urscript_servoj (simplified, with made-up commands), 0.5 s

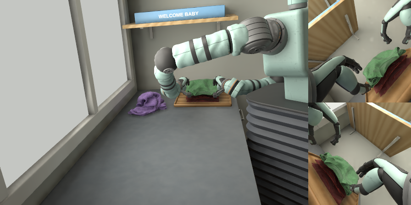R joints 34 -1 -69 92 -2 -149 142, 419 5 874, 62 -37 -69, 59 -35 72, 31, tips 12 18 105, 18 62 105, 4 61 105. L joints 67 60 -95 90 45 37 10, 530 110 878, 33 -63 -70, -33 62 -71, 42, tips 13 -12 104, 18 -67 105, 3 -67 105. Torso joints 251. Base. Camera -468 1081 1290, 76 -57 -32, -62 -78 -9
right: servoj([0.5940, -0.0218, -1.1960, 1.6068, -0.0390, -2.5938, 2.4804])
right: rq_move(156)
right: set_thumb([0.012, 0.018, 0.105])
right: set_index([0.018, 0.062, 0.105])
right: set_middle([0.004, 0.061, 0.105])
left: servoj([1.1734, 1.0389, -1.6530, 1.5738, 0.7840, 0.6423, 0.1721])
left: rq_move(121)
left: set_thumb([0.013, -0.012, 0.104])
left: set_index([0.018, -0.067, 0.105])
left: set_middle([0.003, -0.067, 0.105])
set_torso([0.251])
set_base([0.000, 0.000, 0.0000])

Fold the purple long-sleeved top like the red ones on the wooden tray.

right: servoj([0.5946, 0.0050, -1.1466, 1.7949, 0.0318, -2.5450, 2.3019])
right: rq_move(155)
left: servoj([1.0237, 1.2344, -1.3404, 1.8454, 1.2689, 0.1374, -0.0340])
left: rq_move(115)
left: set_thumb([0.013, -0.011, 0.104])
left: set_index([0.018, -0.068, 0.105])
left: set_middle([0.003, -0.068, 0.105])
set_base([0.000, 0.000, -0.0004])
